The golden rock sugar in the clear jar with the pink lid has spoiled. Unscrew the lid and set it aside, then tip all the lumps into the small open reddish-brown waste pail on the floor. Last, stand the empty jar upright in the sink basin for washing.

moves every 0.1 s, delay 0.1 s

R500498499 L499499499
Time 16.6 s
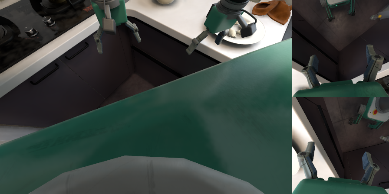C569 R558573331500600500407500462116e556446287 L478563322500600500407500462116e405495281 E478569

E510494
E534479
L500498498 E567458
E599439
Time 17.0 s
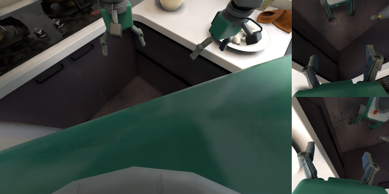C563 R574575317500600500402500479116e564447275 L493565322500600500402500479116e414496294 E488563

E619426
E625423
E612430
E585447
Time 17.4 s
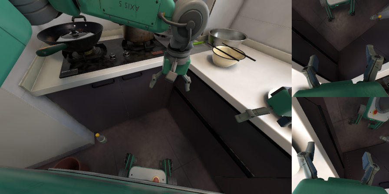C546 R604581271500600500403500525116e576453238 L534570312500600500403500525116e451502322 E514546

hold
hold
hold
hold
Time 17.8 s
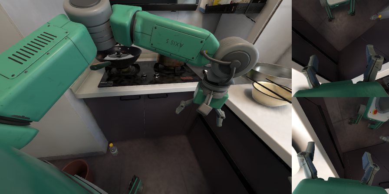C540 R610583252500600500409500541116e577455224 L547573304500600500409500541116e467504328 E524540

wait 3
L499499500
L500499501501499499500
L501500503501498498500
L502502506502496497500
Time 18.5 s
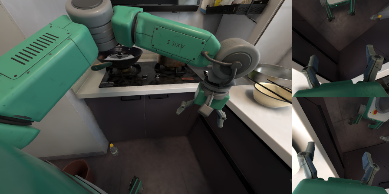C540 R610583252500600500409500541116e577455224 L548573304501600501408500540116e467504328 E524540

L504504510504494496500e499495498
L505504513505492494500e498492497
L507505516506490492500e497492497
L507505520506489490500e496491497
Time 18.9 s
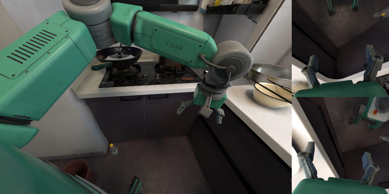C540 R610583252500600500409500541116e577455224 L551575309508599507405505530116e466501327 E524540

L508504524506488489500e495490497
L508504526506487487500e495489496
L508503528506488486500e494487495
L506502530505488485500e494487495
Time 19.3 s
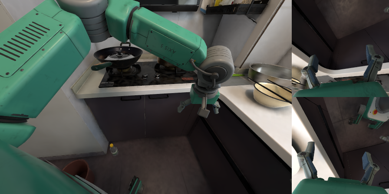C540 R610583252500600500409500541116e577455224 L555578320522596518403520513116e464496325 E524540

L504500530504489484500e493486494
R498499500 L501500529503490484500e493484492
L498500527501491484500e494484491
L494501524499493485500e495484491
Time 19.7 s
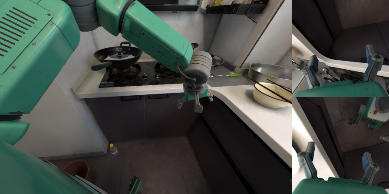C540 R609583252500600500409500541116e577455224 L557579335542586529411545498116e461489322 E524540

L489503521497496487500e496485490
L484505518495497489500e498485488
R499498499 L478507514493498491500e500485487
L473507512491499493500e502485485
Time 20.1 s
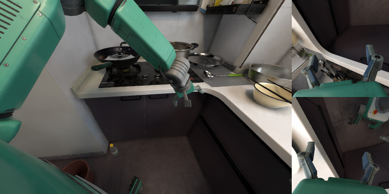C540 R609583252500600500409500541116e577455224 L550582343555580525420559489116e459481316 E524540

L468507511490499495500e505486484
L463504511490498495500e507486482
L458499510489497495500e508485480
L456491511490496495500e509485477
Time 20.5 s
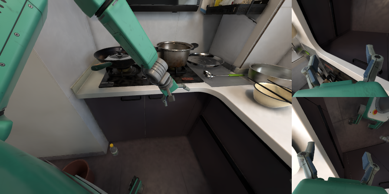C540 R610583252500600500409500541116e577455224 L535584349561578514425562477116e460474309 E524540

L455483511489495494500e509486477
L453474512488492493500e507486478
L452464516487488491500e505486478
L451454520486483489500e503487477
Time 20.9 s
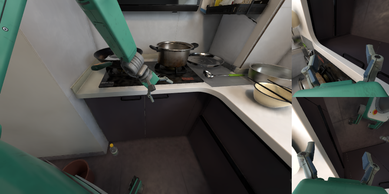C540 R610583252500600500409500541116e577455224 L517575354567574509434564461116e462468299 E524540

L451444524485477487500e501487477
L451438525484473485500e498487478
L454436524484472484500e497489480
L457437522484472483500e496490482
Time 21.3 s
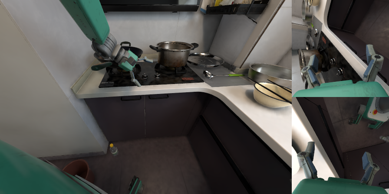C540 R610583252500600500409500541116e577455224 L496551365576562519468562428116e461461288 E524540

L460438518485474483500e495491484
L462441514487477483500e495492485
L463444509488480482500e495494487
L465446505489482482500e495495488
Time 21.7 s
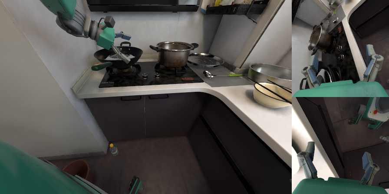C540 R610583252500600500409500541116e577455224 L478524372580548537513546412116e459458280 E524540

L467449501490485483500e496495488
L470452498491487483500e496495489
L472456496492488484500e496496490
L474460494493490486500e496497490
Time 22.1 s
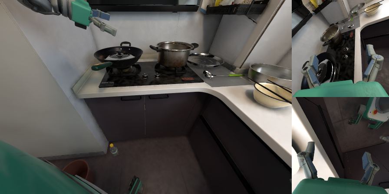C540 R610583252500600500409500541116e577455224 L464503372581533549542526413116e457455274 E524540

L476464492494493487500e496497492
L479468491495494488500e497497493
L483473492496495490500e498498494
L486478492497496492500e498499495
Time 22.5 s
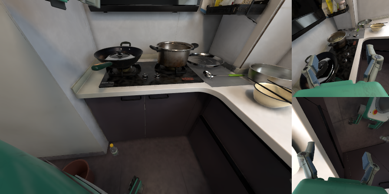C540 R610583252500600500409500541116e578455224 L454488369580523555555508417116e455454270 E524540

L489482493498497493500e498499496
L492487494498498495500e499499498
L495492496499499497500
L498496498
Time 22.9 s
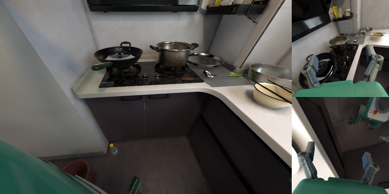C540 R610583252500600500409500541116e578455224 L450482367580518558559500419116e455453268 E524540

hold
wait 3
L500498498
L500497498
hold
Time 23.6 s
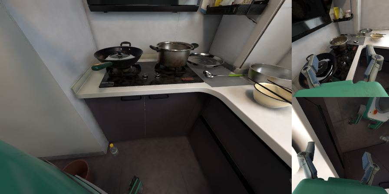C540 R610583252500600500409500541116e578455224 L449481366580517558558500419116e455453268 E524540

hold
R498495503500507500500
R497491508500515500500
R495487512500521500500
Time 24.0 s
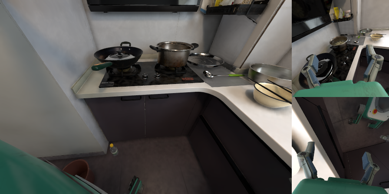C540 R609582254500600500412500548116e574455225 L449481366580517558558500419116e454453268 E524540

R494484514500526500500
R493483515500528500500
R493484514500527500500
R494484515501527500500e475505507
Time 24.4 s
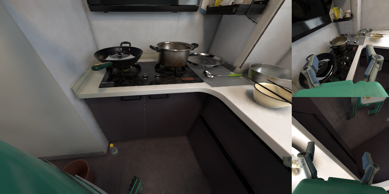C540 R607575260500600499437500578116e560456229 L449481366580517558559500419116e455453268 E524540

R494484515501528500500e485502501
R494484515500528500500e494499496 L500498498
R495484514500528500500e499498494
R495484514501528501500e500498494
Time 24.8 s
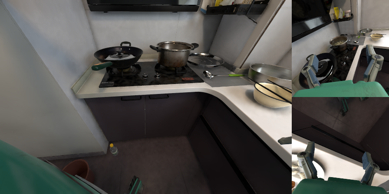C540 R604569267501600499474501597116e555456228 L449481366580517558558500419116e455453268 E524540

R494484514501528501500e500498495
R494484514500528500500e501498496
R494484515500527500500e503498496
R495484515501528500500e504498496
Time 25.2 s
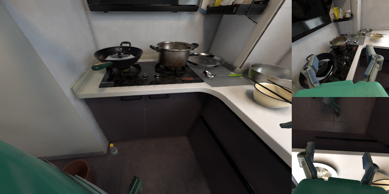C540 R601562274500600500516500599116e555455225 L449481366580517558558500419116e455453268 E524540

R495484514501527500500e504498497
R495486511500523500500e503499498
R497490508500518501500e503500500
R499494505500510501500e502501501
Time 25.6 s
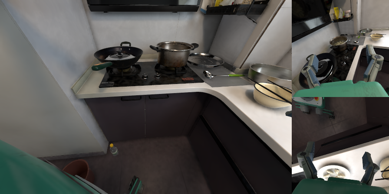C540 R599556280500600500554500584116e556455224 L449481366580517558558500419116e455453268 E524540

Re501500501
R500499499
R500499498501500500500
hold
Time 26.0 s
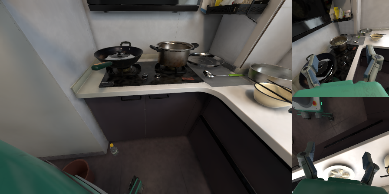C540 R599555281500600500556500583116e556455224 L449481366580517558558500419116e455453268 E524540

hold
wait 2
R501498498
hold
R501498498
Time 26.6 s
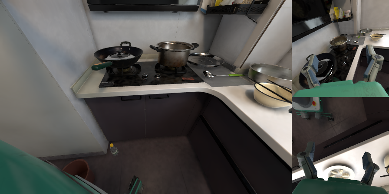C540 R599555281500600500556500583116e556455223 L449481366580517558558500419116e455453268 E524540

hold
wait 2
R500494498e501495503 L501493498e502495502
R500486498e501486503 L501485498e502487502
R501479499e501480502 L500478498e501480501
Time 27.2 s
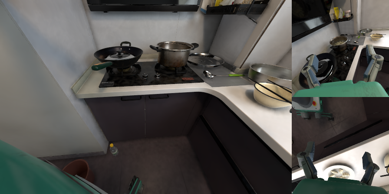C540 R599555280500600500556500583116e556454223 L449481366580517558558500419116e455453268 E524540

R501476499e501479501 L500475498e500479501
R500476499e501480501 L500475498e500479500
R500480499e501481503 L501480498e500480502
R500488499e502486504 L501487499e501486503
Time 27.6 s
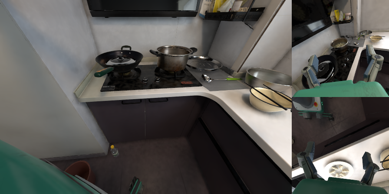C540 R599554281500600500556500583116e556453223 L449480366580517558558500419116e455452268 E524540

R501496498e502495503 L501495499
Re501500502
hold
hold
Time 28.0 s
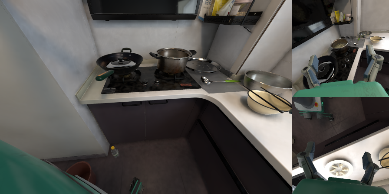C540 R599555280500600500556500583116e556455223 L449482366580517558558500419116e455453268 E524540

B501500498
B505501491
B510503482
B515505473
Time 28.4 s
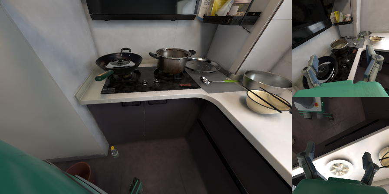C540 R599555281500600501556500583116e556455224 L449481366580517558558500419116e455453269 E524540

B519506464
B524507455
B528508447
B532509441
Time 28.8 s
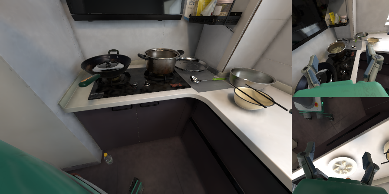C540 R599555281500600500556500583116e556455224 L449481366580517558558500419116e457453271 E524540

B536510435
B539510429
B541511425
B542511423
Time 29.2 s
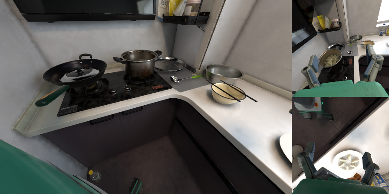C540 R599555280500600500556500583116e557455224 L449481366580517558558500419116e457453272 E524540

B543511421
B544511419
B544511419
R501499499 B542511422
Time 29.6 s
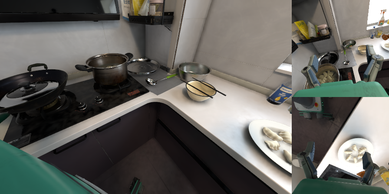C540 R599555280500600500556500583116e557455224 L450481366580517557558500419116e458453271 E524540

B541510425
B539510428
B536510433
B533509439
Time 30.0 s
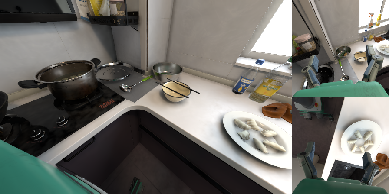C540 R599555280500600500556500583116e557454223 L450481366580517557558500419116e457453270 E524540

B530508445
B525507453
B520506461
B516505470
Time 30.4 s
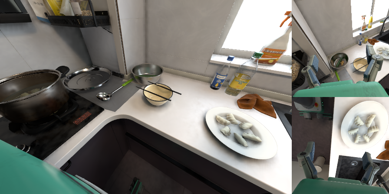C540 R599555280500600500556500583116e556454223 L450481366580517557558500419116e456453269 E524540

B512504479
B506502488
hold
hold
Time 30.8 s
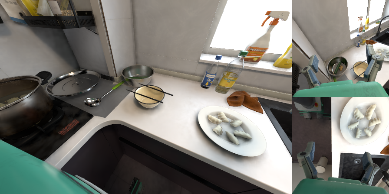C540 R599555280500600500556500583116e556454222 L450481366580517558558500419116e455453267 E524540

hold
hold
hold
hold
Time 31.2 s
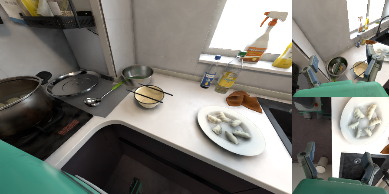C540 R599555280500600500556500583116e556455223 L449481366580517558558500419116e455453268 E524540

hold
hold
hold
L488498500500499500500e496501508
